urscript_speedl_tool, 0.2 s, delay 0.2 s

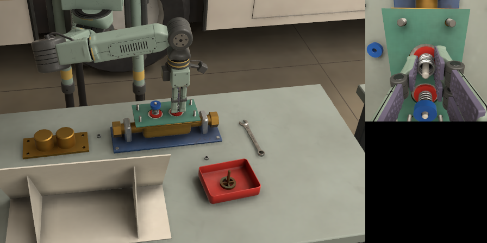R 14 1006 1267, 0 100 0, 20 0 -98, 20. Base. Camera 1130, 2 65 76, 100 -3 0

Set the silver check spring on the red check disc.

speedl(in_tool([0.000, 0.000, 0.000, 0.00, 0.00, 0.00]), a=5)
rq_move(184)
set_base([0.000, 0.000, 0.00])
